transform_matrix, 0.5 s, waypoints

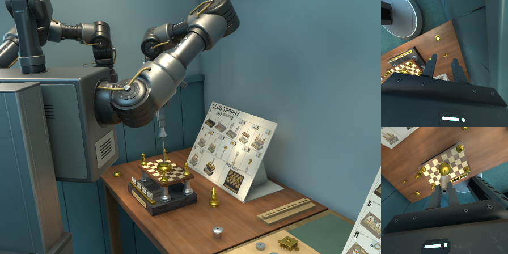R 400 -232 284, 0 0 -100, -89 -45 0, 16. L 590 40 313, 1 0 -100, 100 7 1, 37. Base. Camera -868 -605 674, 93 20 -30, 19 -98 -4
right matrix: 0.450 -0.893 0.004 0.400 -0.893 -0.450 -0.001 -0.232 0.002 -0.003 -1.000 0.284; gripper: 0.016
left matrix: -0.075 0.997 0.006 0.590 0.997 0.075 0.002 0.040 0.002 0.006 -1.000 0.313; gripper: 0.037
base: 0.000 0.000 0.000

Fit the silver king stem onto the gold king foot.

right matrix: 0.450 -0.893 0.004 0.399 -0.893 -0.450 0.000 -0.232 0.002 -0.004 -1.000 0.239; gripper: 0.001
